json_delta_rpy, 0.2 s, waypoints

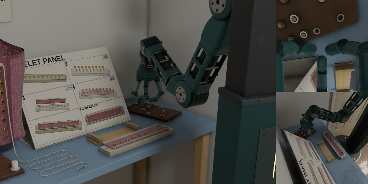R 524 58 816, -3 1 -100, -95 30 3, 17, tips 0 -19 135, 14 8 135, -13 8 135. Base. Camera -1028 729 1391, 88 -36 -30, -37 -93 3

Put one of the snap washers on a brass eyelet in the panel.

{"arm": {"position": {"x": 36.3, "y": -20.2, "z": -4.4}, "rotation": {"roll": -0.5, "pitch": -1.2, "yaw": -6.8}, "grip": 0.14, "thumb": {"thumb_x": 0.0, "thumb_y": 0.5, "thumb_z": 1.0}, "index": {"index_x": 2.1, "index_y": 1.4, "index_z": 1.0}, "middle": {"middle_x": -3.3, "middle_y": 1.3, "middle_z": 1.6}}, "base": {"forward": -0.1, "left": 0.0, "turn_left": 0.0}}
